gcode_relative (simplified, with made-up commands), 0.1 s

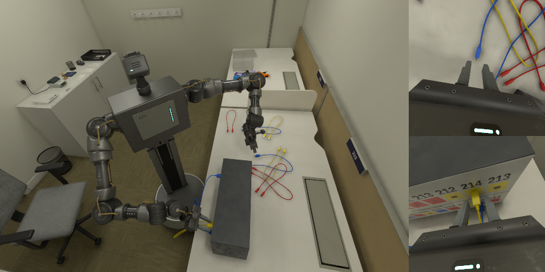R 586 -13 136, 49 53 -69, 74 -67 0, 34. L 314 536 84, 12 22 -97, 88 -47 0, 26. Base. Camera 924 -139 1127, -63 31 -71, 52 85 -9

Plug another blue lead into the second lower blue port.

T1 G91 G1 X-2.8 Y-3.3 Z4.4
T2 G91 G1 X0.7 Y1.9 Z-5.5 A-0.2 B0.1 C-0.3 S25.7
